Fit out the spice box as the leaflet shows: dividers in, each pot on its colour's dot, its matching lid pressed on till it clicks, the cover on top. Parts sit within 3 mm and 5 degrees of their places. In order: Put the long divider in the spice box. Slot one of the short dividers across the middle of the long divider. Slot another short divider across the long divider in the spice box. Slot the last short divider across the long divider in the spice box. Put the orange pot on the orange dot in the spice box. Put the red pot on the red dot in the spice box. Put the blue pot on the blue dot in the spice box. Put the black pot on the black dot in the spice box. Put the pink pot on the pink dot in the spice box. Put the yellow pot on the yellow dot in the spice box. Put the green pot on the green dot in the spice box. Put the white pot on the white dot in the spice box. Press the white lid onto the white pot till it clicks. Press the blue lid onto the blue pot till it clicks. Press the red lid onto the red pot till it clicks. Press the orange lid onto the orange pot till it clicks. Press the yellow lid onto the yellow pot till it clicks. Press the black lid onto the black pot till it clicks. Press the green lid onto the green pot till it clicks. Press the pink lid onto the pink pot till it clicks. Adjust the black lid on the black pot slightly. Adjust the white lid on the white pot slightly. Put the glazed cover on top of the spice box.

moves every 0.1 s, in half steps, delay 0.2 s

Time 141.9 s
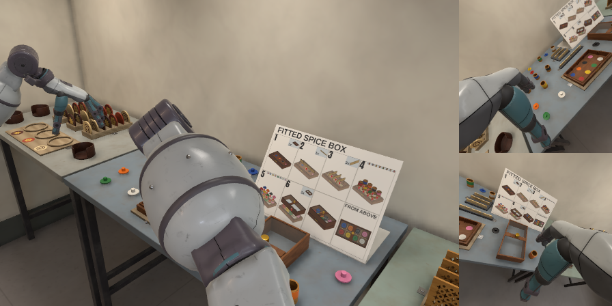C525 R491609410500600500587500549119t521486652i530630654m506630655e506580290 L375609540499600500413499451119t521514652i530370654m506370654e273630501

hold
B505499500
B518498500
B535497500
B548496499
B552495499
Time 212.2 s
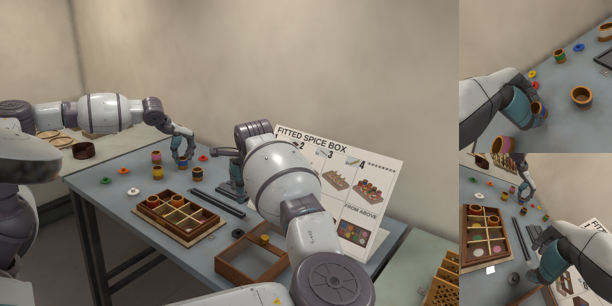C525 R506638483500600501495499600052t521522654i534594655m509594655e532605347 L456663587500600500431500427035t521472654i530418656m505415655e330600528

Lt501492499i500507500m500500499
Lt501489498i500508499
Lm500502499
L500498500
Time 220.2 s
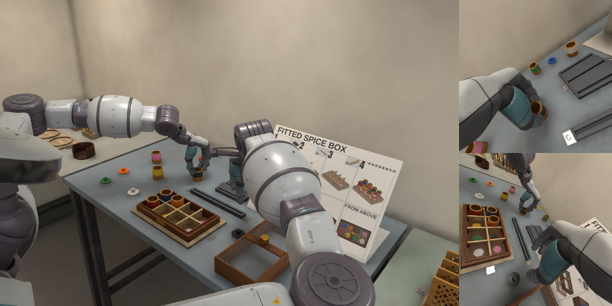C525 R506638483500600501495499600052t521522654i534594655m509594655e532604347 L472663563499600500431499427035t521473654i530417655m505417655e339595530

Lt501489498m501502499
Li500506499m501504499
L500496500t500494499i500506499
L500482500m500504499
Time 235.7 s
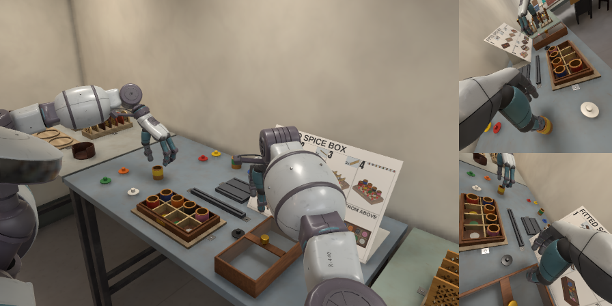C525 R520638473500600501495499600052t521522654i534594655m509594655e534606336 L433653564500600499412501547052t521478654i530406655m506406654e316606524

hold
L501504502
hold
hold
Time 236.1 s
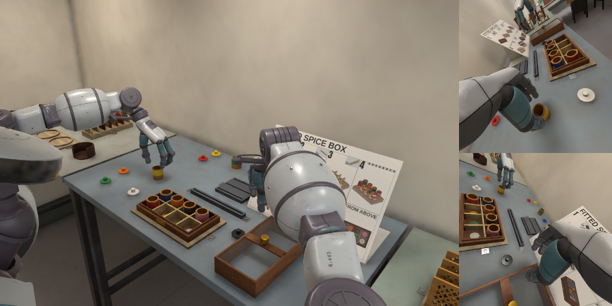C525 R520638473500600501495499600052t521522654i534594655m509594655e534606336 L432657567499600500412500548052t521478654i530406655m506406654e317606524

L500514500t500495499i499504499m500503500
L500526500t500493499i499506499m500505500
L500532500t500494500i500506500
L501526502m500504500
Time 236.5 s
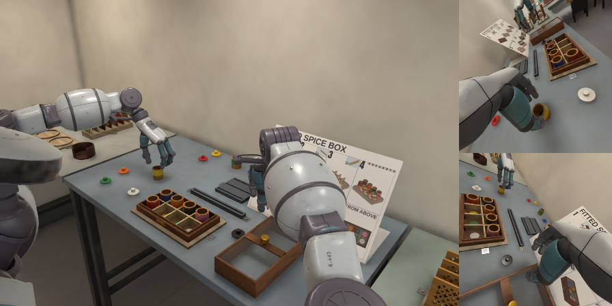C525 R520638473500600501495499600052t521522654i534594655m509594655e534606336 L432659567499600500412499548045t521475653i530409654m506409654e317606524

L500516500t500497500i500504500m500504500
Lt500496500i500505500m500504500
Lt500495500i500505500m500504500
Lt500501500i500499500m500501500
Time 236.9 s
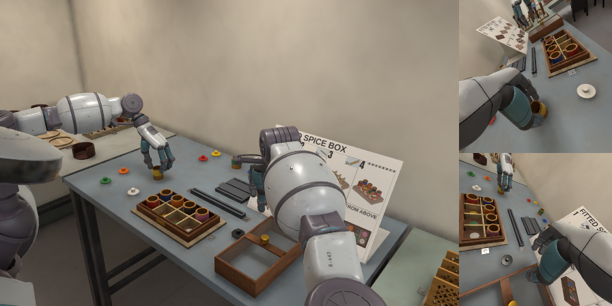C525 R520638473500600501495499600052t521522654i534594655m509594655e534606336 L432663567499600500412499548037t521471653i530414655m506414654e317606524

Lt500497499i500502499
Lt501493498i500504498m500501499
Lt501491498i500505499
Lm500502499
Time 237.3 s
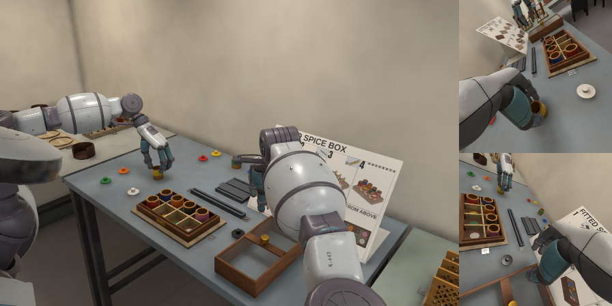C525 R520638473500600501495499600052t521522654i534594655m509594655e534606336 L432662567499600500412499548035t521470653i530415654m506414654e317607524

L500498500i499505500
L500484500i499506499m500503500
L502466496
L504444482500508500500t500492499
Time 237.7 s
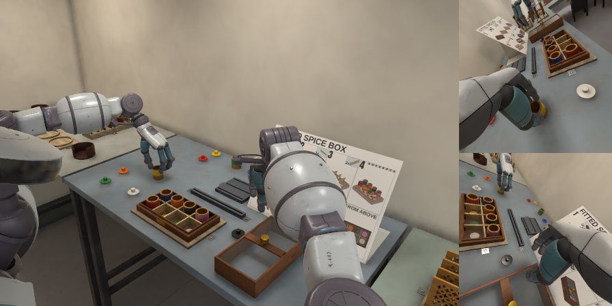C525 R520638473500600501495499600052t521522654i534594655m509594655e534606336 L432662567499600500412499548034t522469653i530415655m505414654e317606524

L508430464500518500500
L514436445500530500500m501503499
L517452432500536500500e518488507
L518470424500540500500e519490508
